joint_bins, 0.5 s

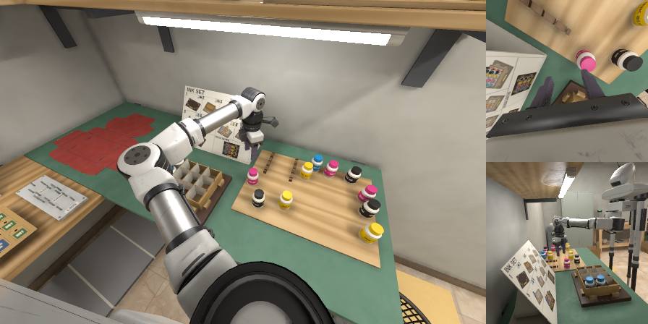R joints -59 93 85 94 86 95 20, 764 114 145, -1 0 -100, -82 -58 1, 54. Torso joints 633. Base. Head 14 46. Camera 248 19 626, 68 17 -72, 24 -97 0

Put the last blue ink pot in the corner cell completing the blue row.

182 131 133 104 128 125 99 125 128 128 128 128 128 128
